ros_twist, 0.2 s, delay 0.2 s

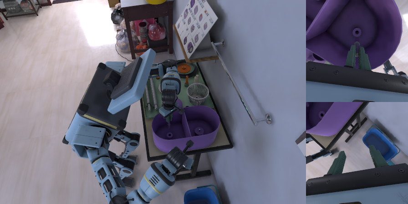R 524 -257 967, 12 35 -93, 95 -32 0, 60. L 429 16 918, 0 -8 -100, -66 -75 6, 9. Base. Camera 511 -683 1959, -15 62 -77, 99 14 -7

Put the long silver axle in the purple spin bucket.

right_twist: {linear: {x: 0.000, y: 0.000, z: 0.000}, angular: {x: 0.00, y: 0.00, z: 0.00}}
right_gripper: {position: 0.060}
left_twist: {linear: {x: -0.001, y: -0.011, z: -0.087}, angular: {x: 0.08, y: 0.01, z: 0.05}}
left_gripper: {position: 0.000}
cmd_vel: {linear: {x: 0.000, y: 0.000}, angular: {z: 0.00}}
